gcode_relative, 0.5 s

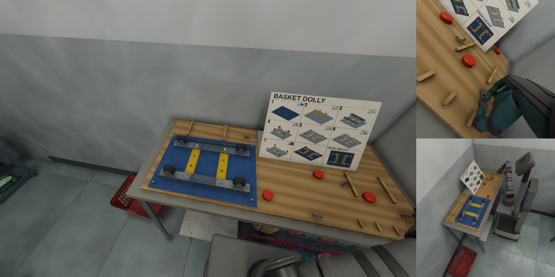R 311 -472 926, 0 0 -100, 100 -2 0, 10, tips 15 23 90, 15 55 92, 5 37 54. Base. Head 11 45. Camera 19 173 1495, 69 14 -71, 19 -98 0

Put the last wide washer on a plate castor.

G91 G1 X94.4 Y69.1 Z39.8 A0.1 B0.1 C-13.0 S0.0
